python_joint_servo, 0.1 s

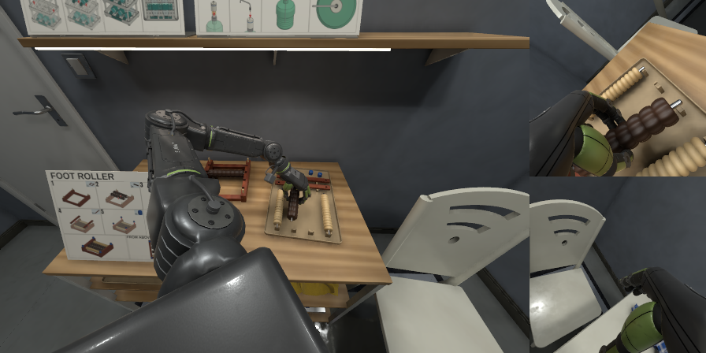R joints 107 50 -72 114 -100 98 -118, 455 -187 381, 0 0 -100, 100 0 0, 96, tips 15 -12 123, 21 106 124, 4 106 125, -13 107 122, -28 104 102. L joints 61 95 -84 108 110 -37 -41, 369 416 81, -1 1 -100, -77 64 2, 33, tips 15 -23 124, 24 -71 125, 7 -71 125, -10 -40 60, -21 -40 54. Torso joints 366. Base. Head 62 42. Camera 61 75 601, 35 65 -67, 88 -47 0
right.servo_j([1.870, 0.871, -1.249, 1.995, -1.750, 1.709, -2.065])
right.gripper.move(0.096)
right.move_thumb(0.015, -0.012, 0.123)
right.move_index(0.021, 0.106, 0.124)
right.move_middle(0.004, 0.106, 0.125)
right.move_ring(-0.013, 0.107, 0.122)
right.move_little(-0.028, 0.104, 0.102)
left.servo_j([1.073, 1.665, -1.467, 1.891, 1.915, -0.650, -0.720])
left.gripper.move(0.033)
left.move_thumb(0.015, -0.023, 0.124)
left.move_index(0.024, -0.071, 0.125)
left.move_middle(0.007, -0.071, 0.125)
left.move_ring(-0.010, -0.040, 0.060)
left.move_little(-0.021, -0.040, 0.054)
torso.move(0.366)
base.move(0.000, 0.000, 0.000)
head.move(1.083, 0.735)

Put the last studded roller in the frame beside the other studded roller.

left.servo_j([1.138, 1.705, -1.456, 1.828, 2.051, -0.848, -0.973])
left.gripper.move(0.018)
left.move_thumb(0.017, -0.044, 0.118)
left.move_index(0.023, -0.061, 0.123)
left.move_middle(0.006, -0.060, 0.121)
left.move_ring(-0.010, -0.041, 0.058)
left.move_little(-0.021, -0.040, 0.053)
